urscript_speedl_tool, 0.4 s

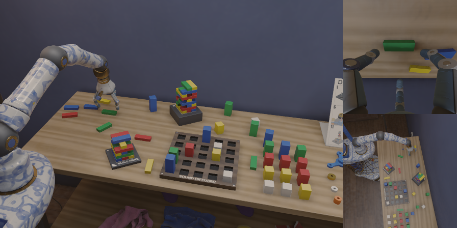R -309 870 1457, 6 97 24, -73 -12 67, 99, tips 0 -58 147, 50 29 147, -50 29 146. Base. Camera 915, 0 54 84, 100 0 0

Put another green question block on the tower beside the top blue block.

speedl(in_tool([0.004, -0.008, 0.028, 0.00, 0.00, 0.00]), a=5)
rq_move(88)
set_thumb([0.000, 0.013, 0.000])
set_index([-0.008, -0.005, 0.000])
set_middle([0.010, -0.005, 0.000])
set_base([0.000, 0.000, 0.000])
